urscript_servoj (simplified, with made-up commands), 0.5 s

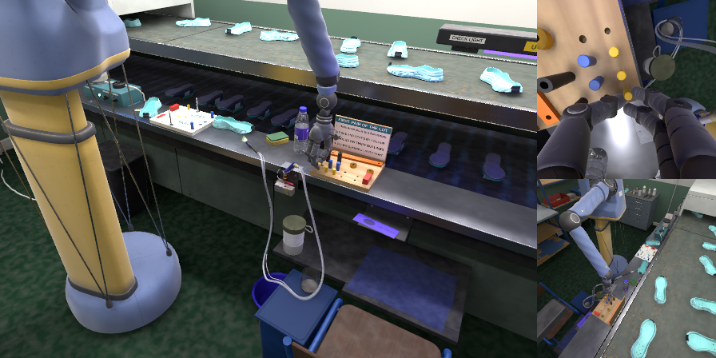R joints 57 93 -112 85 -39 7 -61, 281 -901 800, -7 3 -100, -82 57 7, 0, tips 0 -12 176, 15 16 178, -15 5 176. Torso joints 913. Base. Camera -1010 -1080 1562, 80 24 -55, 30 -96 1
servoj([0.9950, 1.6248, -1.9516, 1.4813, -0.6847, 0.1180, -1.0673])
rq_move(255)
set_thumb([0.000, -0.012, 0.176])
set_index([0.015, 0.016, 0.178])
set_middle([-0.015, 0.005, 0.176])
set_torso([0.913])
set_base([0.000, 0.000, 0.0000])

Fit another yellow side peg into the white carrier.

servoj([1.1101, 1.7392, -1.9114, 1.6720, -0.8378, 0.0192, -1.0439])
set_thumb([0.000, -0.007, 0.174])
set_index([0.015, 0.008, 0.175])
set_middle([-0.015, 0.004, 0.176])
set_torso([0.917])
set_base([0.000, 0.000, -0.0001])
